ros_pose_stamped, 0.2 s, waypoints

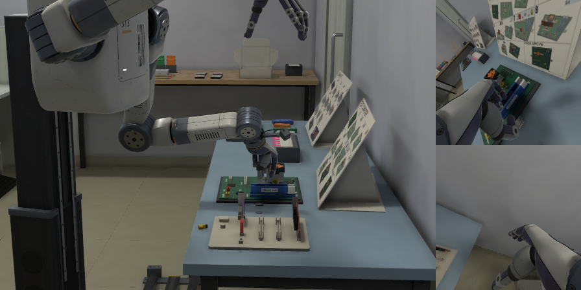R 451 17 1336, 0 0 -100, 100 0 0, 96, tips 15 -12 123, 21 106 124, 4 106 125, -13 107 122, -28 104 102. L 337 477 873, 0 2 -100, -16 -99 -2, 23, tips 17 -21 107, 16 -75 108, 6 -43 75, -10 -41 66, -22 -40 59. Base. Camera 749 -1410 1431, -28 93 -23, 96 29 0
right_pose: {position: {x: 0.4511, y: 0.0172, z: 1.3361}, orientation: {x: -0.707, y: -0.707, z: 0.000, w: 0.000}}
right_gripper: {position: 0.0960}
right_thumb: {thumb_x: 0.0149, thumb_y: -0.0120, thumb_z: 0.1231}
right_index: {index_x: 0.0211, index_y: 0.1056, index_z: 0.1242}
right_middle: {middle_x: 0.0039, middle_y: 0.1063, middle_z: 0.1253}
right_ring: {ring_x: -0.0126, ring_y: 0.1067, ring_z: 0.1216}
right_little: {little_x: -0.0281, little_y: 0.1044, little_z: 0.1022}
left_pose: {position: {x: 0.3373, y: 0.4773, z: 0.8729}, orientation: {x: -0.997, y: 0.079, z: 0.001, w: 0.009}}
left_gripper: {position: 0.0234}
left_thumb: {thumb_x: 0.0166, thumb_y: -0.0208, thumb_z: 0.1066}
left_index: {index_x: 0.0162, index_y: -0.0752, index_z: 0.1078}
left_middle: {middle_x: 0.0061, middle_y: -0.0433, middle_z: 0.0745}
left_ring: {ring_x: -0.0096, ring_y: -0.0405, ring_z: 0.0658}
left_little: {little_x: -0.0215, little_y: -0.0395, little_z: 0.0592}
base: {forward: 0.0000, left: 0.0000, turn_left: 0.000}

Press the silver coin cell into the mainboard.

right_pose: {position: {x: 0.4511, y: 0.0171, z: 1.3361}, orientation: {x: -0.707, y: -0.707, z: 0.000, w: 0.000}}
left_pose: {position: {x: 0.3358, y: 0.4467, z: 0.8758}, orientation: {x: -0.986, y: 0.169, z: 0.000, w: 0.004}}
left_gripper: {position: 0.0201}
left_thumb: {thumb_x: 0.0170, thumb_y: -0.0223, thumb_z: 0.1062}
left_index: {index_x: 0.0163, index_y: -0.0727, index_z: 0.1075}
left_middle: {middle_x: 0.0061, middle_y: -0.0433, middle_z: 0.0744}
left_ring: {ring_x: -0.0097, ring_y: -0.0402, ring_z: 0.0654}
left_little: {little_x: -0.0213, little_y: -0.0395, little_z: 0.0593}
base: {forward: -0.0001, left: 0.0003, turn_left: 0.000}
